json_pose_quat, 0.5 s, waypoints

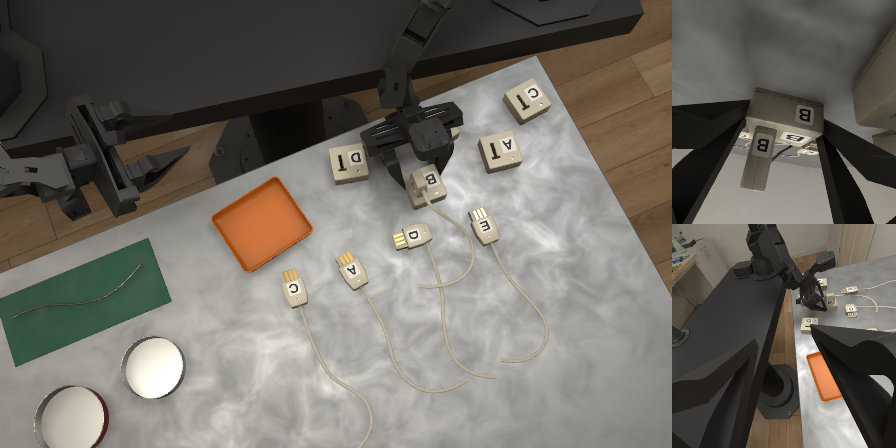R 318 -147 258, -25 85 -46, 96 29 1, 48. L 364 182 19, 60 8 -79, -12 99 0, 54. Camera 705 -3 1096, -27 4 -96, 22 98 -2
{"right": {"position": [0.318, -0.147, 0.258], "rotation": [0.415, -0.507, -0.687, -0.314], "gripper": 0.048}, "left": {"position": [0.364, 0.182, 0.019], "rotation": [0.321, -0.056, 0.945, 0.021], "gripper": 0.054}}

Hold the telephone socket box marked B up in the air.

{"right": {"position": [0.386, -0.112, 0.259], "rotation": [0.414, -0.443, -0.753, -0.255], "gripper": 0.040}, "left": {"position": [0.365, 0.134, 0.123], "rotation": [0.314, 0.081, 0.946, -0.016], "gripper": 0.049}}
